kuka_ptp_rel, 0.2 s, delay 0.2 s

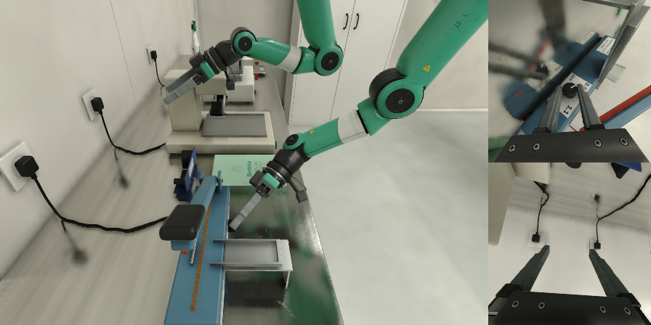R joints 40 -30 140 0 -52 0, 242 -403 254, 65 -55 -53, 65 76 0, 80. L joints -61 13 43 -79 -45 49, 341 -77 45, 85 -13 -50, 51 44 74, 29. Torso joints 477. Base. Camera 653 211 525, -62 -52 -58, -64 77 0

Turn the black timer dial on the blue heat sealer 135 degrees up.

L: PTP_REL {A1 0.04, A2 0.25, A3 -0.56, A4 -0.31, A5 0.10, A6 0.41}
L: GRIP(47.0)
